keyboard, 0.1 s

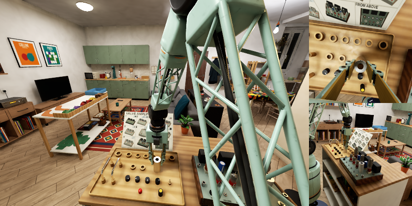R 16 577 527, 0 100 0, 99 0 -10, 45. Base. Head -17 20. Camera 1545, 0 34 94, 100 0 0

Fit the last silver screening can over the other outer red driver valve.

> r3 x10
